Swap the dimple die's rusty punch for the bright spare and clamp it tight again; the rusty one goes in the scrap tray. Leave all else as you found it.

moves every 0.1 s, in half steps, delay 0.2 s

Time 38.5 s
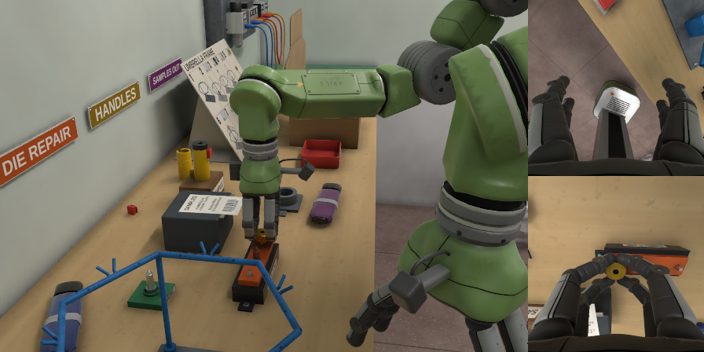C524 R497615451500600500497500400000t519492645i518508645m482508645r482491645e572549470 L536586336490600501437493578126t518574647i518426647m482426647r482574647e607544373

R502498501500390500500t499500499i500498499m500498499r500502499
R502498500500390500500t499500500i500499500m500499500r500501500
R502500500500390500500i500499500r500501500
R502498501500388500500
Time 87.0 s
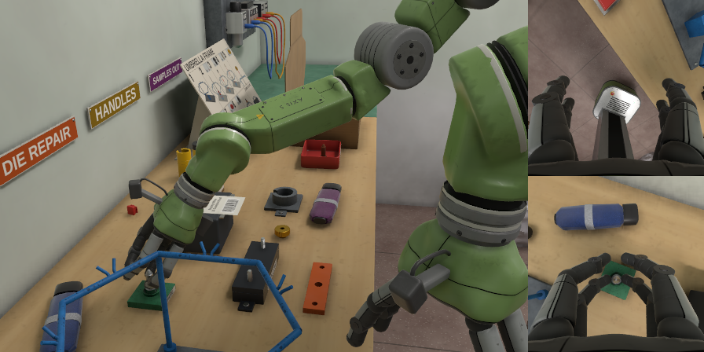C524 R448617425443581488480500598012t519487647i518514647m482515647r482485647e552539459 L536586336490600501437493578126t518574647i518426647m482426647r482574647e607545373

Rt500505500i500495500m500499500r500501500
R502498501t500505500i500495500r500500499
Ri500495500
Rt500503498i500495498m500491497r500509497
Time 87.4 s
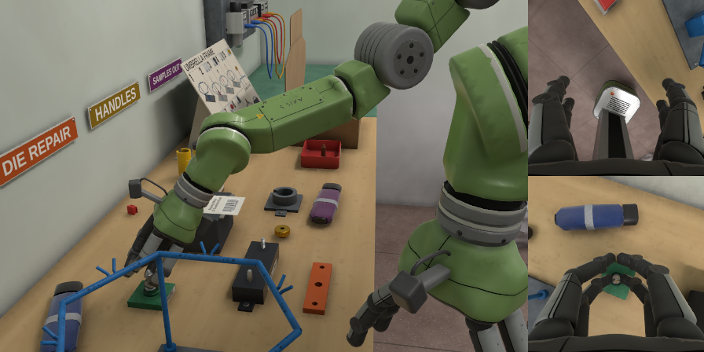C524 R448617425443581488480500598000t519493647i518508647m482513648r482487648e552539459 L536586336490600501437493578126t518574647i518426647m482426647r482574647e607545373

R502494501t500508496i500489494m500484494r500516494
R502490501t500503498i500496497m500492497r500508498
R504476501i500497498
R507460502
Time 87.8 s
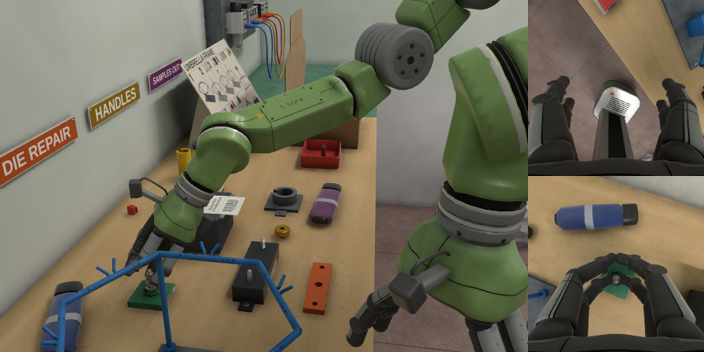C524 R449617425443581488480500598000t519495646i518506646m482511647r482489647e552539459 L536586336490600501437493578126t518574647i518426647m482426647r482574647e607545373

R525454508r500508497
R545458515500498500500t500502499
R568472522500496500500i500497498
R583486526500496500500
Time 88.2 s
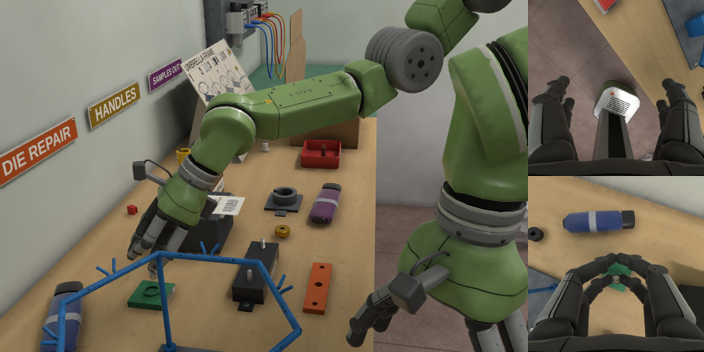C524 R452609426443581488480500598000t519494646i518507646m482511647r482488647e557541461 L536586336490600501437493578126t518574647i518426647m482426647r482574647e607545373

R589498527500496500500
R588502527500496500500
R581502525500496500500
R574500522500496500500
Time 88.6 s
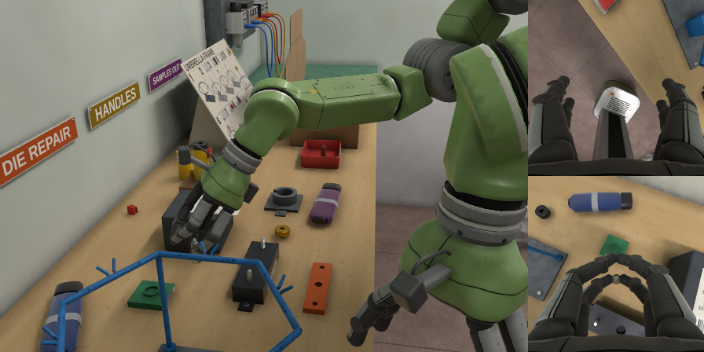C524 R469606431443581486477500597000t519494646i518508646m482512647r482488647e574547467 L536586337490600501437493578126t518574647i518426647m482426647r482574647e607545373

R567500520i500496499
R558504518500498500500
R547508515500498500500
R538514511500498500500
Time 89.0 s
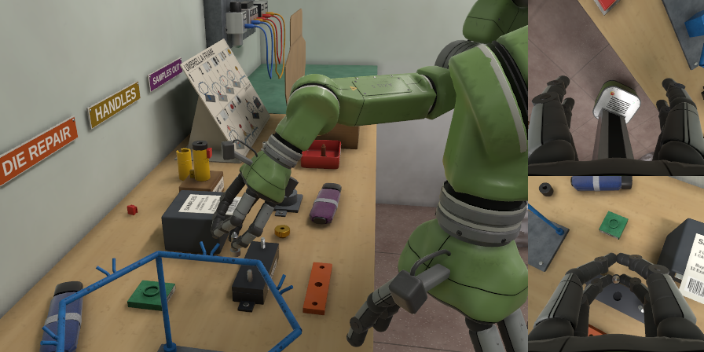C524 R485606435443581485475500597000t519494646i518508646m482512647r482488647e590550474 L536586337490600501437493578126t518574647i518426647m482426647r482574647e607545373

R527520508
R514522505
R507516502
hold
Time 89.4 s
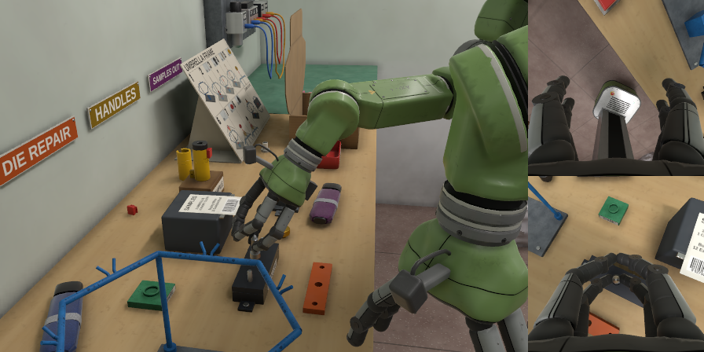C524 R492610437443581484473500596000t519494646i518507646m482512647r482488647e597550477 L536586337490600501437493578126t518574647i518426647m482426647r482574647e607545373

hold
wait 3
R500502500
R500506500
R502508501
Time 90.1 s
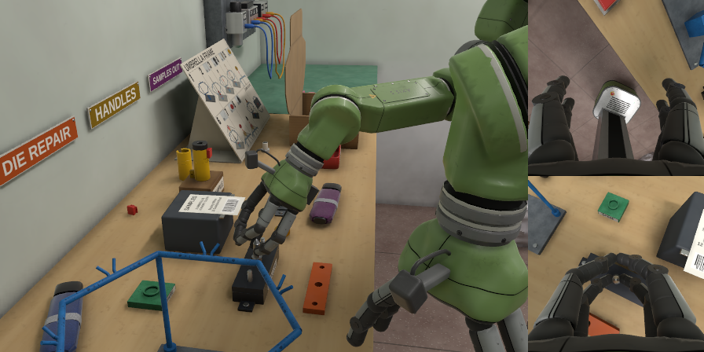C524 R492611437444581484474500596000t519494646i518507646m482512647r482488647e598551477 L536586337490600501437493578126t518574647i518426647m482426647r482574647e607545373

R502508501
R502510501
R502510500
R502508500
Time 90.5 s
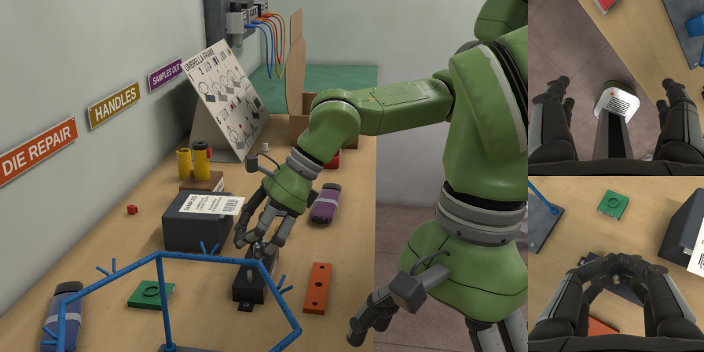C524 R492613437444581484474500596000t519494646i518507646m482512647r482488647e598551477 L536586337490600501437493578126t518574647i518426647m482426647r482574647e607545373

R500504502
hold
R502500501
hold
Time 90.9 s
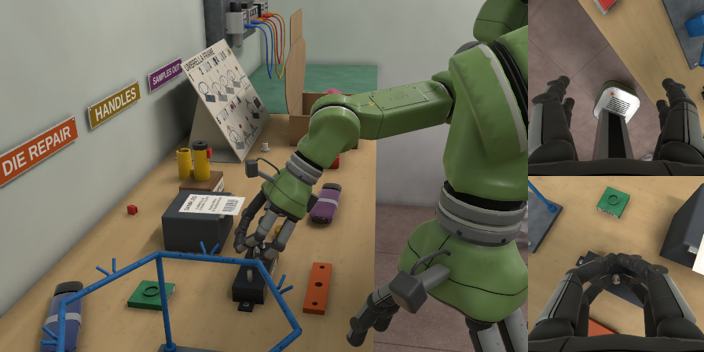C524 R492615437444581484474500596000t519494646i518507646m482512647r482488647e597551477 L536586337490600501437493578126t518574647i518426647m482426647r482574647e607545373

hold
Rt500496500i500503500m500499499r500501499
R502498500t500484501i500514501m500510500r500490500
R502496500t500477501i500521501m500517500r500483500
R502490501t500481500i500519501m500517500r500484500
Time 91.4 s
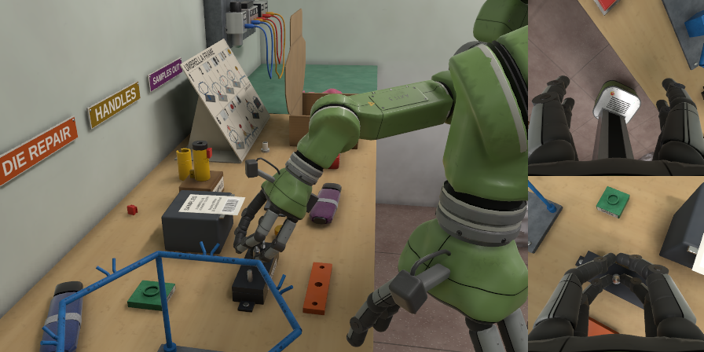C524 R492615437444581484474500596000t519493646i518508646m482512647r482488647e597551477 L536586337490600501437493578126t518574647i518426647m482426647r482574647e607545373

R504468501501506498500m500511499
R510448498501516496500i500505499
R518458491501538489500
R528480489501560481500
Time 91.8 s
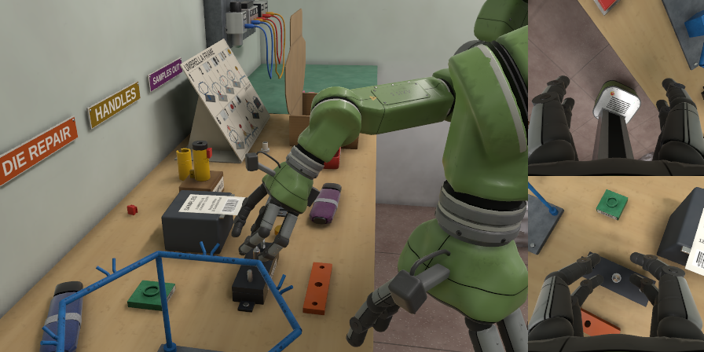C524 R492612437444582486475500597042t519471647i518528647m482529647r482472647e598551477 L536586337490600501437493578126t518574647i518426647m482426647r482574647e607545373

R531492486500572477500
R533496485496578476500
R536498487492580475500
R536498487490580476500
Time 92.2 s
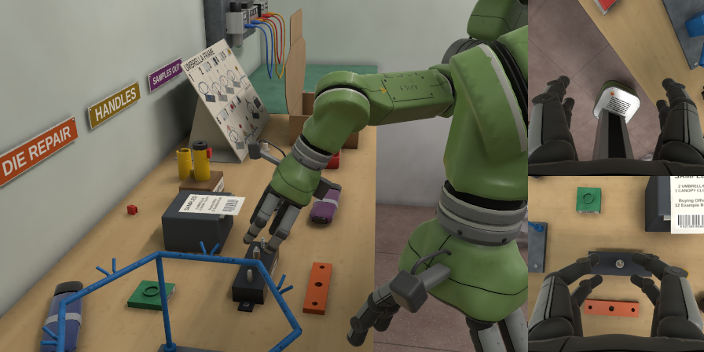C524 R499607435455589509520500598044t519470647i518530646m482530646r482470647e592549474 L536586337490600501437493578126t518574647i518426647m482426647r482574647e607545373

R536498489486580479500
R537498491485580481500
R537498491481580484500
R537498491478580487500
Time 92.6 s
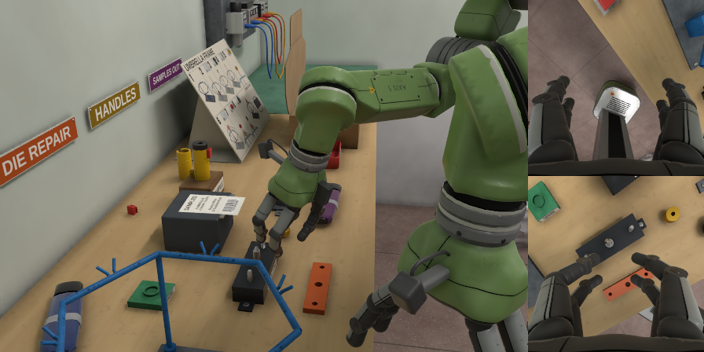C524 R506607433476595520566501575044t519470647i518530646m482530646r482470647e583547466 L536586336490600501437493578126t518574647i518426647m482426647r482574647e607545373

R537500492477578490500
R535500493478574493500
R533506493479568497500
R530516496481558499500
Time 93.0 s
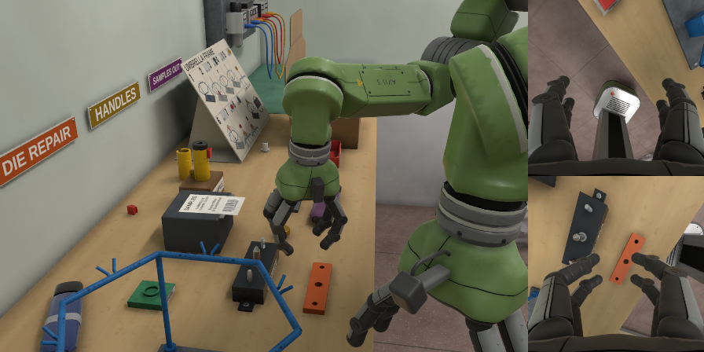C524 R515607431497599512598501518044t519470647i518530646m482530646r482470647e581547466 L536586336490600501437493578126t518574647i518426647m482426647r482574647e607545373

R520532499487538499500
R510542499494520500500
R504530499498508500500
R502510500
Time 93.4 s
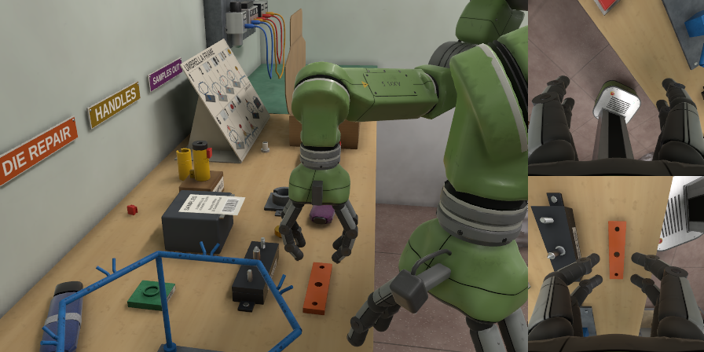C524 R520610429500600501599500483044t519470647i518530646m482530646r482470647e585550469 L536586337490599501437493578126t518574647i518426647m482426647r482574647e607545373

hold
hold
R502516501
R502536501
